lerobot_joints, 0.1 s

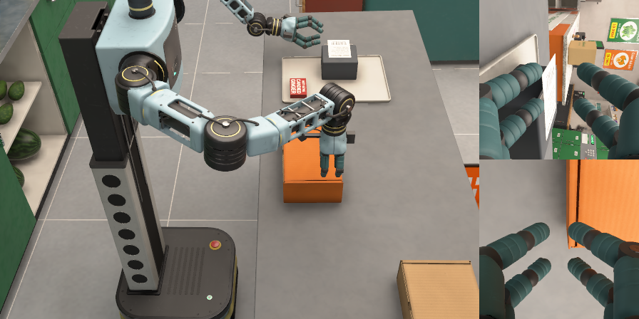R joints 86 43 -92 85 88 -85 -48, 533 -221 1008, -1 0 -100, 0 100 0, 15, tips 18 -16 131, 19 16 131, -19 16 131, -19 -16 131. L joints 59 84 -109 88 -86 -40 -4, 530 511 966, 99 -3 -17, 17 0 99, 28, tips 19 22 131, 19 -22 131, -19 -22 131, -19 22 131. Torso joints 783. Base. Camera 420 -1313 2070, -8 72 -68, 100 6 -5
{"right_j1.pos": 86.4, "right_j2.pos": 43.5, "right_j3.pos": -92.2, "right_j4.pos": 85.3, "right_j5.pos": 88.0, "right_j6.pos": -85.2, "right_j7.pos": -48.0, "right_grip.pos": 13, "right_thumb_x.pos": 18.3, "right_thumb_y.pos": -15.5, "right_thumb_z.pos": 131.3, "right_index_x.pos": 18.6, "right_index_y.pos": 15.5, "right_index_z.pos": 131.1, "right_middle_x.pos": -18.6, "right_middle_y.pos": 15.8, "right_middle_z.pos": 131.1, "right_ring_x.pos": -18.6, "right_ring_y.pos": -15.7, "right_ring_z.pos": 130.9, "left_j1.pos": 59.3, "left_j2.pos": 84.3, "left_j3.pos": -108.7, "left_j4.pos": 88.0, "left_j5.pos": -86.4, "left_j6.pos": -39.8, "left_j7.pos": -3.7, "left_grip.pos": 25, "left_thumb_x.pos": 18.9, "left_thumb_y.pos": 22.4, "left_thumb_z.pos": 131.3, "left_index_x.pos": 18.6, "left_index_y.pos": -21.9, "left_index_z.pos": 130.9, "left_middle_x.pos": -18.6, "left_middle_y.pos": -21.9, "left_middle_z.pos": 131.1, "left_ring_x.pos": -18.6, "left_ring_y.pos": 21.9, "left_ring_z.pos": 131.2, "t1.pos": 782.9, "forward.pos": 0.0, "left.pos": 0.0, "turn_left.pos": 0.0}

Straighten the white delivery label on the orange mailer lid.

{"right_j1.pos": 86.4, "right_j2.pos": 43.6, "right_j3.pos": -92.2, "right_j4.pos": 85.4, "right_j5.pos": 88.0, "right_j6.pos": -85.2, "right_j7.pos": -48.0, "right_grip.pos": 14, "right_thumb_x.pos": 18.4, "right_thumb_y.pos": -15.7, "right_thumb_z.pos": 131.3, "right_index_x.pos": 18.6, "right_index_y.pos": 16.5, "right_index_z.pos": 131.3, "right_middle_x.pos": -18.6, "right_middle_y.pos": 16.1, "right_middle_z.pos": 131.2, "right_ring_x.pos": -18.6, "right_ring_y.pos": -16.5, "right_ring_z.pos": 131.2, "left_j1.pos": 58.5, "left_j2.pos": 74.1, "left_j3.pos": -108.1, "left_j4.pos": 75.2, "left_j5.pos": -86.5, "left_j6.pos": -39.1, "left_j7.pos": 0.8, "left_grip.pos": 25, "left_thumb_x.pos": 18.9, "left_thumb_y.pos": 22.5, "left_thumb_z.pos": 131.2, "left_index_x.pos": 18.6, "left_index_y.pos": -22.0, "left_index_z.pos": 130.9, "left_middle_x.pos": -18.6, "left_middle_y.pos": -22.0, "left_middle_z.pos": 131.1, "left_ring_x.pos": -18.6, "left_ring_y.pos": 21.7, "left_ring_z.pos": 131.5, "t1.pos": 782.9, "forward.pos": 0.0, "left.pos": 0.0, "turn_left.pos": 0.0}
